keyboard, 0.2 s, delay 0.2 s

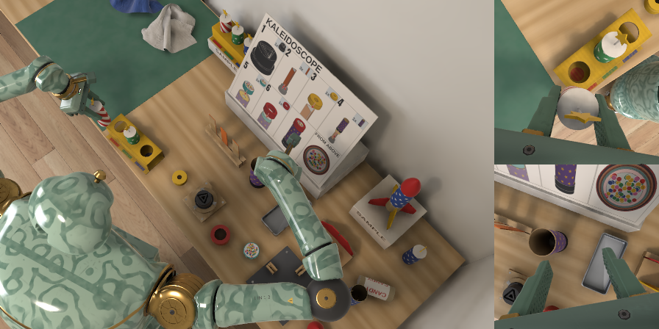R 79 1194 447, 9 94 34, 96 0 -27, 59. L -445 1263 668, 40 92 -2, -7 1 -100, 37. Base. Camera 1416, 0 93 36, 100 1 0

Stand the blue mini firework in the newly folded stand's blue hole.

R> d44 r5 s5 e5 L> s1 x4
